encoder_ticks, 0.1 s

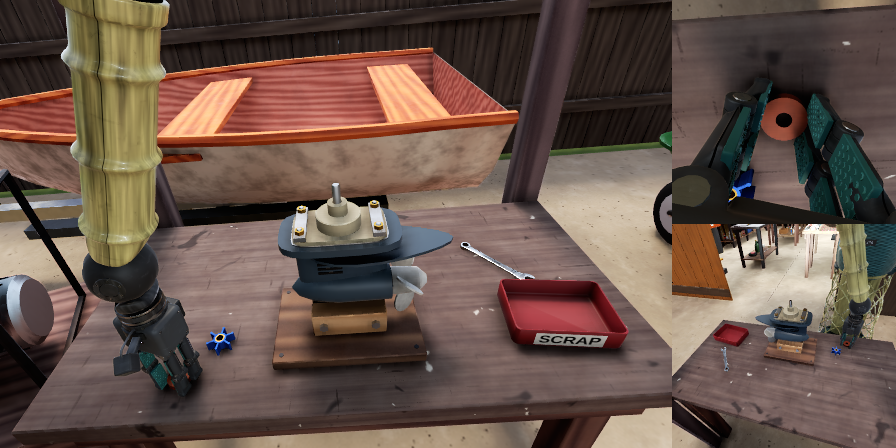R joints 113 -8 26 114 -89 -20 -66, 543 41 18, 0 0 -100, 14 99 0, 32. Torso joints 704. Base. Camera 236 -331 553, 80 20 -56, 20 -98 -7
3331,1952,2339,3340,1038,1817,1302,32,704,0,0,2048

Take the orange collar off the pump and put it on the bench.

3329,1952,2338,3339,1035,1817,1303,0,704,0,0,2048
